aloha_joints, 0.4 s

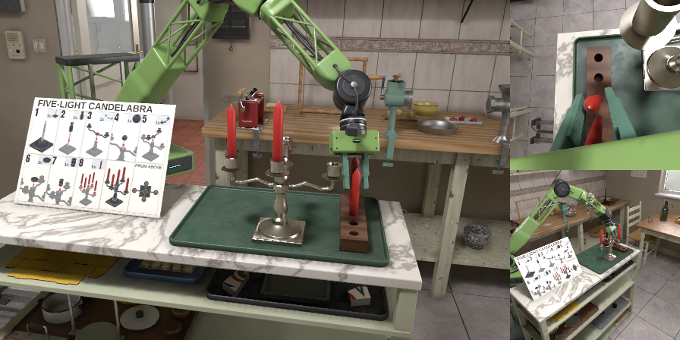R joints -15 41 89 -39 38 -98, 992 156 106, 38 -30 -87, -62 -79 0, 34. Torso joints 572. Base. Camera 1585 -669 511, -71 61 -34, 65 76 1
[-0.266, 0.720, 1.556, -0.682, 0.666, -1.710, 0.32, 0.572, 0.000, 0.000, 0.000]

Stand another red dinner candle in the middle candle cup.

[-0.267, 0.720, 1.553, -0.681, 0.672, -1.703, 0.13, 0.572, 0.000, 0.000, 0.000]
